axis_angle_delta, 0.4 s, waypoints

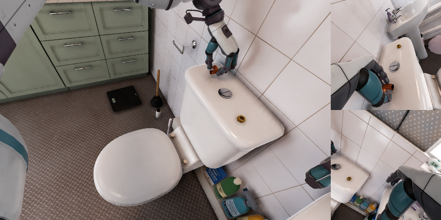R 599 54 578, 0 0 -100, 100 0 0, 119, tips 21 -14 152, 30 130 154, 6 130 155. L 738 475 389, 9 7 -99, -48 88 2, 25, tips 21 -34 153, 30 -80 155, 5 -79 154. Camera 325 83 749, 30 55 -78, 92 -38 8

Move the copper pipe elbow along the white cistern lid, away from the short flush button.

right position: 0.0 0.0 0.0; rotation: 0.59 0.81 0.04 0.1
left position: 4.4 3.2 -0.7; rotation: 0.09 -0.11 -0.99 16.5; gripper: 1.0; thumb: 0.1 -1.2 -0.3; index: 0.0 0.8 -0.2; middle: 0.1 0.3 -0.1
